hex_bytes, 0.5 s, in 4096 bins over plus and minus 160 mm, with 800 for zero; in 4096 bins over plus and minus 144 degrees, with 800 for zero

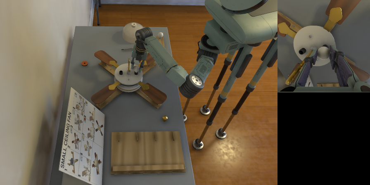R 44 1105 1036, -11 99 -1, 98 11 -15, 36. Base. Camera 2042, 4 79 61, 100 -5 0

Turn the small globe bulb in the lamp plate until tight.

8037F48038017FEB68BB6800800800
